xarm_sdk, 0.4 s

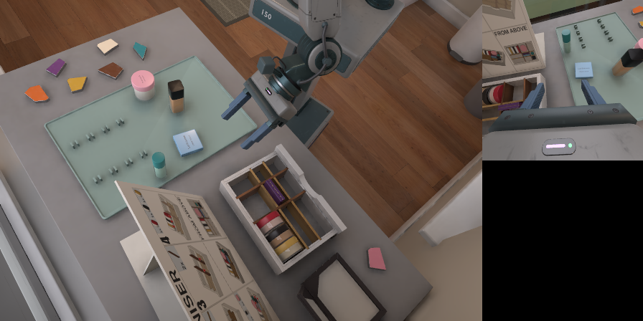R 547 115 110, 68 -24 -69, -39 -92 -5, 74. Camera 904 291 721, -44 -18 -88, -60 78 14
arm.set_servo_cartesian([546.6, 114.7, 110.5, -175.6, -45.9, -25.9])
arm.set_gripper_position(572)

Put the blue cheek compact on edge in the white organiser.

arm.set_servo_cartesian([538.1, 61.1, 74.4, -178.0, -58.5, -27.6])
